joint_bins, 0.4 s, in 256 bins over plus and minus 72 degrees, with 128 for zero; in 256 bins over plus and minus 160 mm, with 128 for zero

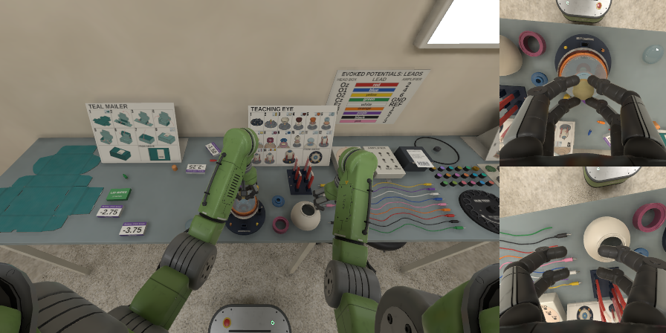R joints 15 -14 60 70 114 155 17, 468 -297 125, 1 0 -100, 12 99 0, 40, tips 18 -28 131, 18 28 131, -18 28 131, -18 -28 131. L joints -23 0 61 57 107 162 43, 498 23 171, 0 0 -100, -5 100 0, 10, tips 19 14 145, 18 -12 145, -18 -10 144, -18 12 145. Torso joints 805. Base. Head 0 50. Camera 111 -1 788, 64 0 -77, 0 -100 0

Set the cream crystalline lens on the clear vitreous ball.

128 128 128 128 128 128 128 82 128 128 128 128 128 128 128 128 128 128 128 128 128 128 128 128 128 128 128 0 128 128 128 128 129 128 128 128 129 128 128 128 128 128 128 128 128 128
